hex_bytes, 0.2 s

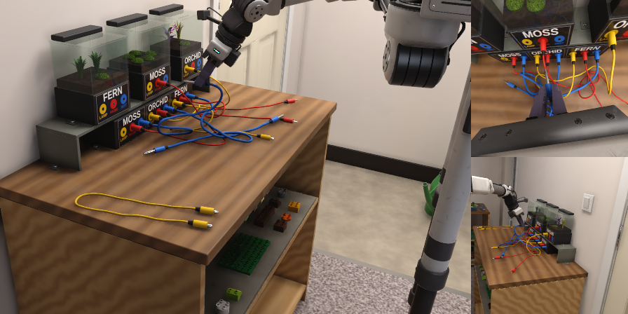R -66 384 1212, -48 87 13, 26 0 97, 11. Camera 525, 2 44 90, 100 -5 0

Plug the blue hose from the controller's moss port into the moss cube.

8AF8E38C37707FF918FF5
